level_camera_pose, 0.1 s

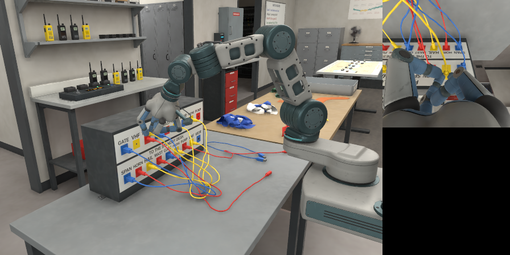R -140 332 953, -43 86 29, -90 -37 -24, 23, tips 0 -25 127, -23 0 98, 0 17 156, -17 0 156. Base. Camera 571, -1 31 95, 100 2 0
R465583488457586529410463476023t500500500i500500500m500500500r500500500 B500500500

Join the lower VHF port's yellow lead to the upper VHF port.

R464591489457586529410463476008m500481489r519500489
